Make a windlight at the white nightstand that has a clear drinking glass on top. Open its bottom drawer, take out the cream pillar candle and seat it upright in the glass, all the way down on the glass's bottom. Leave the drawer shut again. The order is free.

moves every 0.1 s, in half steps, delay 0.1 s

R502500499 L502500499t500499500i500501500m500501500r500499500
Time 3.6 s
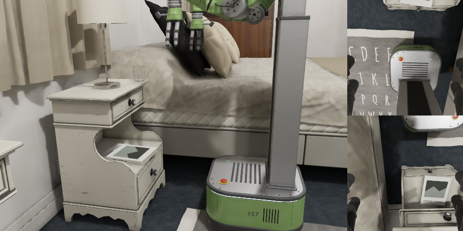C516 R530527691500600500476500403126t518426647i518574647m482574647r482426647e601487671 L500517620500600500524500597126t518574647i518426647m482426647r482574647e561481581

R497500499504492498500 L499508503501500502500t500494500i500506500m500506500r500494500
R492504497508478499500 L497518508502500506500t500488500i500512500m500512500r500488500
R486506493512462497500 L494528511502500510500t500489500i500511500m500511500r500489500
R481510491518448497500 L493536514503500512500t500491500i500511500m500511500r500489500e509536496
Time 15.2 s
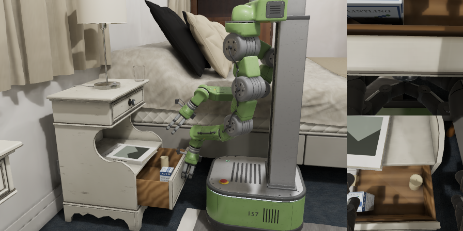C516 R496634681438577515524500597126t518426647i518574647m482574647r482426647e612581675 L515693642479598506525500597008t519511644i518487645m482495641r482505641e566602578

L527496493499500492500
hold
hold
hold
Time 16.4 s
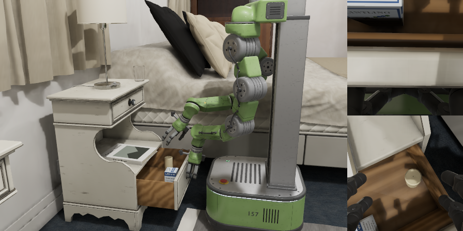C516 R493656682458584535567503574095t518443647i518554647m482554647r482446647e594590675 L519692641484599505525499597008t519511645i518487645m482495641r482505641e567602577

R486578504489554490500t500508500i500489500m500489500r500511500 Li501538474
R486570504489550490500t500508500i500496500m500496500r500504500 Li502538474
R488552503492540492500t500508500i500496500m500496500r500504500 Li502538474
R493532503496526495500t500509500i500497500m500497500r500503500 Li502538474
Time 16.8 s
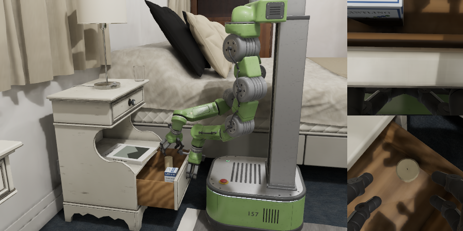C516 R491673683481589541592501540074t518452647i518542647m482542647r482458647e574593671 L519692641484599505525499597008t519512645i518487645m482495641r482505641e567602577

R498514501497512499500t500501500i500493499m500493499r500507499 Li502538474
Rt500512498i500477495m500477495r500523495 Li502538473
R502500499500500500500t500501500i500499500m500499500r500501500 Li502538473
R500498500t500501500i500507501m500507501r500493501 Li502538474
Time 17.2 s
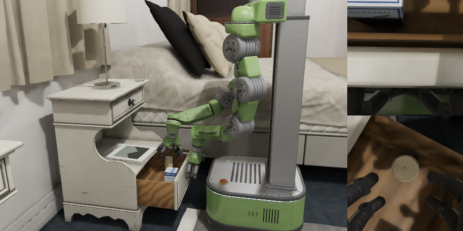C516 R490678684488591541596500528056t518460647i518532646m482532646r482468646e568593670 L519692641484599505525499597008t519512645i518487645m482495641r482505641e567602577

Li502538474
Li502538473
Li502538473
R502508499 Li502538473
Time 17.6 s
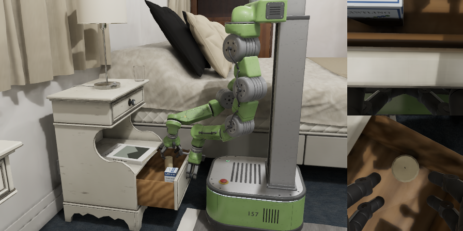C516 R490678684489591541596500528061t518461647i518538647m482538647r482462647e568593670 L519692641484599505525499597008t519512645i518487645m482495641r482505641e567602577

R502526499 Li502538473
R502538504 Li502538473
R500542511 Li502538473
R496536517 Li502538473
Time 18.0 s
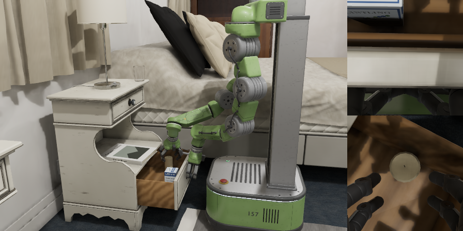C516 R490683684489591541596499528062t518461647i518539647m482539647r482461647e566594670 L519692641484599505525499597008t519512645i518487645m482495641r482505641e567602577

R494528522 Li502538473
R495516519t500506500i500494500m500494500r500506500 Li502538473
R498506510t500511500i500489500m500489500r500511500 Li502538473
Rt500512500i500488500m500488500r500512500 Li502538473
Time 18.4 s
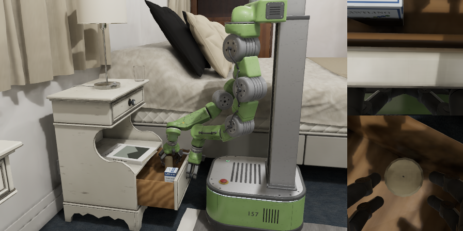C516 R489690688489591541596499528060t518462647i518538647m482538647r482462647e562595670 L519692641484599505525499597008t519512645i518487645m482495641r482505641e567602577

Rt500503499i500496499m500496499r500504499 Li503538473
Rt500504498i500493498m500494498r500506498 Li503538473
Rt500506498i500490498m500493498r500507498 Li503538473
R502492495500496500500 Li503538473
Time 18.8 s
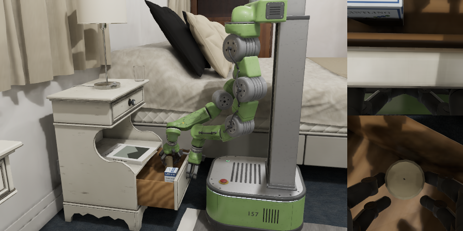C516 R489690688489591541596500528045t518470646i518530646m482528646r482472646e562595671 L519692641484599505525499597008t519512645i518487645m482495641r482505641e567602577

R503484488500492500500t500508499i500490498m500494499r500506499 Lt499477488i503538473
R504486485500482500500t500509499i500489498 Li503538473
R505490487500468500500 Li503539473
R510496487500458500500 Li503538473
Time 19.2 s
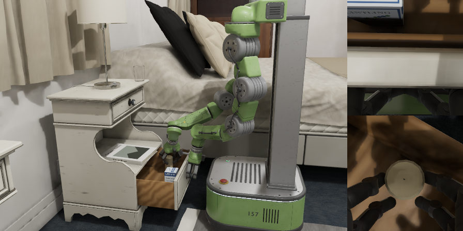C516 R489688686486591540594499535043t518471647i518530646m482520644r482480644e566595671 L519692641484599505525499597008t519512645i518487645m482495641r482505641e567602577

R510498487499454503500 Li503538473
R509498490499454503500 Lt499477487i503538472
R509498492500454500500 Li503538472
R509496490500454500500 Li503538473
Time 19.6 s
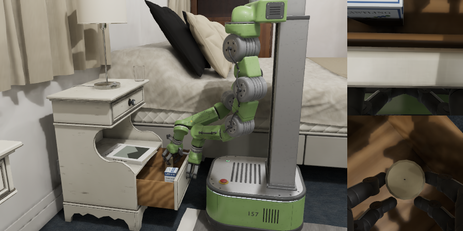C516 R491688684473591532577500564043t518471647i518530647m482520644r482480644e576597672 L519692641484599505525499597008t519512645i518487645m482495641r482505641e567602577

R509498490501454502500 Li503538473
R509498490501456502500 Li503538473
R507498491500460500500 Li503538473
R504502494500470500500 Li503538473
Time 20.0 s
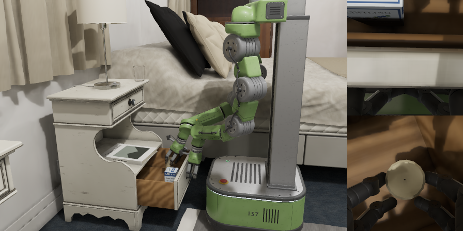C516 R492688681464591522551500586043t518471647i518530647m482519644r482480644e584597673 L519692641484599505524499597008t519512645i518487645m482495641r482505641e567602577

R503510497500484500500 Li503538473
R504512498500494500500t500504499i500494499 Li503538473
R502506499t500499500i500499500 Li503538473
Ri500501500m500501500r500499500 Li503538473
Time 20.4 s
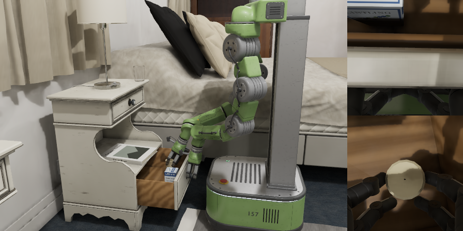C516 R493690680461591516537499593043t518471647i518530647m482519644r482480644e585597674 L519692641484599505524499597008t519512645i518487645m482495641r482505641e567602577

Rt500499500i500502500m500502500r500498500 Li503538473
Rt500498500i500502500m500503500r500497500 Li503538473
Rt500497500i500503500m500504500r500496500 Li503538473
Rt500492500i500508500m500513502r500487502 Li503538473
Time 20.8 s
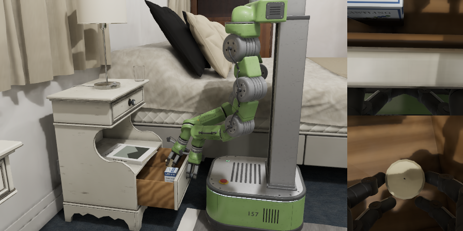C516 R493690680461591516538499593047t518469647i518532647m482521644r482479644e585597674 L519692641484599505524499597008t519512645i518487645m482495641r482505641e567602577

Ri500508500m500515502r500485502 Li503538473
Ri500504500m500513502r500487502 Li503538473
Li503538473
Li503538473
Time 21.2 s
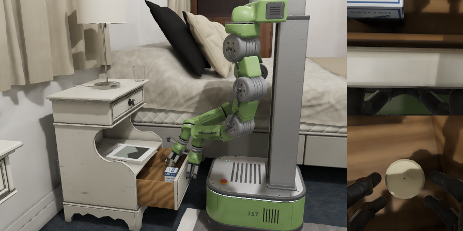C516 R493690680461591516538499593062t518461647i518539647m482535646r482465646e585597674 L519692641484599505524499597008t519512645i518487645m482495641r482505641e567602577

Li503538473
Rm500501500r500499500 Li503538473
Li504538473
Li504538473
Li504538473
Li504539473
R494494502502500504500 Lt499477488i504539473
R488488507503500512500 Li504539473
R482482510505500517500 Li504539472
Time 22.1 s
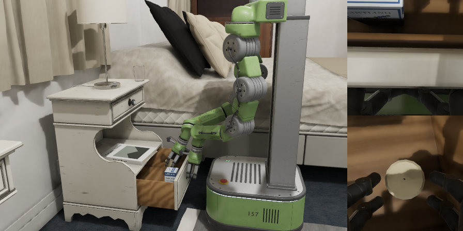C516 R492690680460590517538499593062t518461647i518539647m482538647r482462647e585597674 L519692641484599505524499597008t519512645i518488645m482495641r482505641e567602577

R481480511508498518500 Li504539472
R480482509507500517500 Li504538472
R483484507506500515500 Li504538472
R489488505505500511500 Li504538472
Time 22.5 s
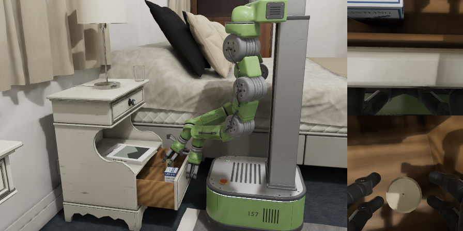C516 R488686682450584520537500593062t518461647i518539647m482538647r482462647e588597674 L519692641484599505524499597008t519512645i518488645m482495641r482505641e567602577

R496494502 Li504538472
Li504539472
Li504539472
Rt500506500i500494500m500494500r500506500 Li504539472
Rt500511500i500489500m500489500r500511500 Li504538472
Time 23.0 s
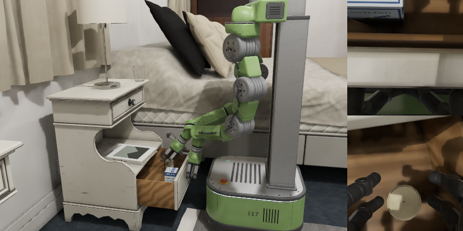C516 R486685683446581522537500593062t518461647i518539647m482538647r482462647e588598674 L519692641484599505524499597008t519512645i518488645m482495641r482505641e567602577

Rt500512500i500488500m500488500r500512500 Li504538472
Rt500505499i500493499m500493499r500507499 Li504539472
Rt500511496i500482494m500482494r500519494 Li504539472
Rt500520492i500470488m500468487r500533487 Li504539472
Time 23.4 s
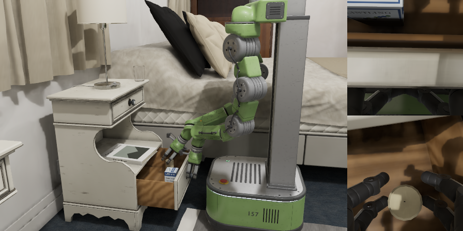C516 R486685683446581522537500593039t518473647i518528647m482530647r482469647e588598674 L519692641484599505524499597008t519512645i518488645m482495641r482505641e567602577

Rt500521491i500470486m500464484r500537484 Li504539472
Rt500510496i500485494m500468487r500533487 Li504539472
R504486498t500485507i500522510m500496501r500505501 Li504539472
R507466497i500523510 Li504539472
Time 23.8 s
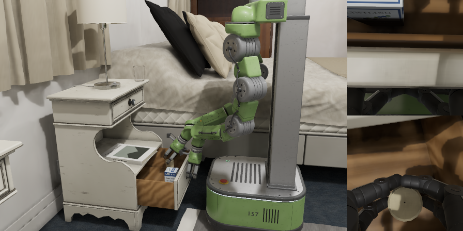C516 R486685683446581522538500593000t518490640i518502637m482528646r482471646e588598674 L519692641484599505524499597008t519512645i518488645m482495641r482505641e567602577

R514442496m500495501r500507500 Li504539472
R515418496m500493500r500508499 Li504539472
R512404497m500491498r500509498 Li504539472
R506396499m500490498r500509498 Li504539472
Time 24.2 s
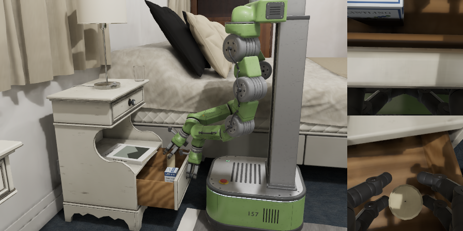C516 R489673682446581522537500593032t518476647i518524646m482530648r482471648e595595674 L519692641484599505524499597008t519512645i518488645m482495641r482505641e567602577

R502394499m500489497r500510498 Li504539472
R502400499m500489497r500511497 Li504539472
R500416500m500488497r500512497 Li504539472
R498436501m500487497r500513497 Li504539472
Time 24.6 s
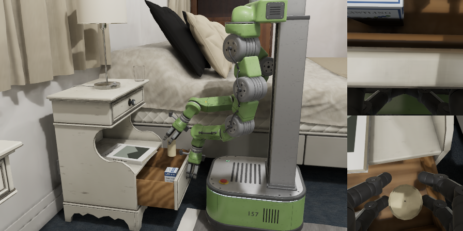C516 R490651682446581522537500593033t518475647i518525646m482530648r482471648e600590675 L519692641484599505524499597008t519512645i518488645m482495641r482505641e567602577

R498460501 Li504539472
Rm500486496r500514496 Li504539472
Rm500485496r500515496 Li504539472
R502498499m500484495 Li504539472
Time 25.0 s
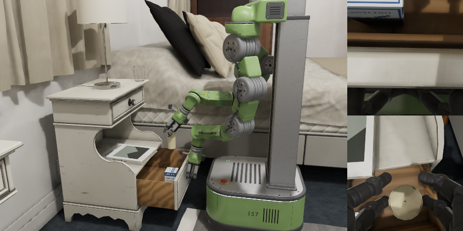C516 R490642682446581522537500593033t518475647i518525646m482529648r482471648e600588675 L519692641484599505524499597008t519512645i518488645m482495641r482505641e567602577

Rm500483495r500516495 Li504539472
R499486503r500517495 Li504539472
R496466506500498500500m500482495r500518495 Li504539472
R491442510 L502496499499500503500i504539472
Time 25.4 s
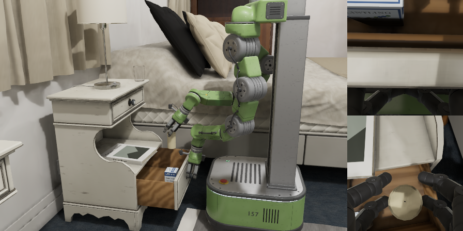C516 R490641682446581522537500593033t518475647i518525646m482529647r482471647e600587675 L519692641484599505524499597008t519512645i518488645m482495641r482505641e567602577

R488418514500498500500m500481494r500519494e488476497 L490498502501500506500i504539472
R486404517500498500500m500480494r500520494e481472497 L470498506504500514500i504538472
R484398518500498500500e475472498 L447498514504500520500t500476487i504536474e491504510
R484396518500496500500m500479493r500521493 L426494525507502527500t501474486i504532478e489510516
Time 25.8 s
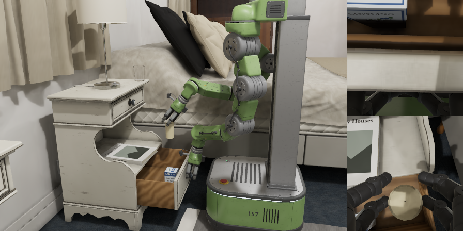C516 R487625685445581521536500593033t518475647i518525646m482529647r482471647e598583674 L518693640480598505524500597005t517513646i518492642m482495641r482505641e567601577

R484396518m500478493r500522493 L418494527508502529500i504532478
R482396519502498499500e454482500 L414494528509502531500t501475486i504532479e489500516
R484396518502496499500m500477493r500523493e446490501 L412494529510502533500i504531479e490500513
R486394519m500476492r500524492e439492505 L414492528510500533500i504531479e478500529
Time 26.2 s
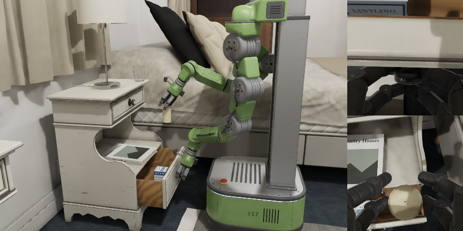C516 R483602689445581520533500594033t518475647i518525646m482529647r482471647e590578674 L502695644463592509524500597004t517513646i518492642m482495641r482505641e564603581

R486394519500498500500 L414492528508500534500i504531479e473500533
R484396518500498500500m500475492r500525492 L416492527508504534500i504531479
R484396518500498500500m500474491 L421492523510506533500i504531480
R484394518500496500500r500526491 L433492520509506531500i504532479
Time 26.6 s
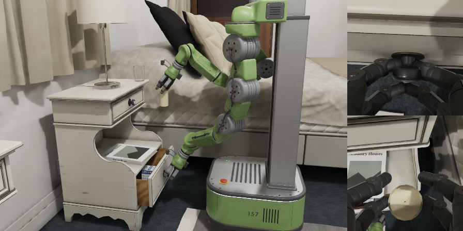C516 R480580694444581518531500595033t518475647i518525646m482529647r482471647e578573675 L486696648446583512522501598004t516512645i518492642m482495641r482505641e558603588

R484396518m500473491r500527491 L444490517508506523500i503532479
R482396519500498500500r500528491 L454488515505508517500i503531480
R480396519500496500500m500472490r500528490 L455486513i503531480
R476396521r500529490 L459486511i503531480
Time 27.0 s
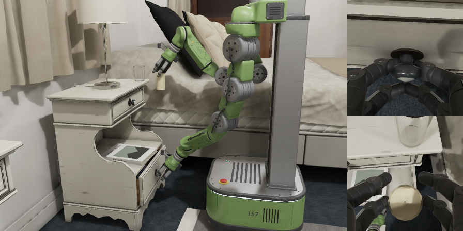C516 R476557698444581517529500596033t518475647i518525646m482529647r482471647e563563678 L475697651437576513521501598004t516511644i518492642m482495641r482505641e553602595

R472398521501498502500m500471490 L461486510i503531480
R466404523501498502500m500470489r500530489e438430522 L467484510i503531480
R459414526501496502500r500531489e440428523 Li502531481
R460428524m500469489 L489484505t501488495i501517492m500515492r500485492
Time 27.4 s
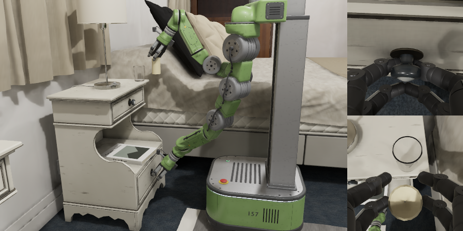C516 R469536703444581516527500596033t518475647i518525646m482529647r482471647e548548683 L470697652437576513521501598003t516511644i518492642m482495641r482505641e549601598

R470450517m500469488r500532488 L501484502t500500501i500501500m500501500r500499500
R482468508m500468488 L506484499t500501500i500499500m500499500r500501500
Rr500533488 Lt500502500i500498500m500499500r500501500
R502494499m500467487r500533487 Lt500500498i500499499m500499499r500501499
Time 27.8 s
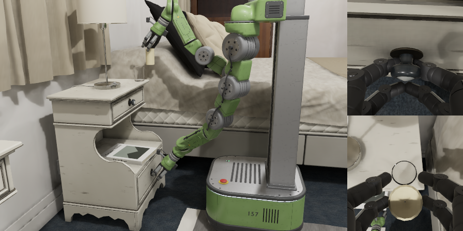C516 R461525708444581515526500597033t518475647i518525646m482529647r482471647e540537687 L470696652436575514522501598008t516514645i518490643m482493642r482507642e549600598

Rr500534487 Lt500499499i500500499m500498500r500502500
R502498499500500500500m500466487 L506492498t501507500i500492501m500488502r500512502
Rm500465486r500535486 L514486496t502515501i500482502m500480504r500520504
L517486495t502520501i500476502m500478504r500522504
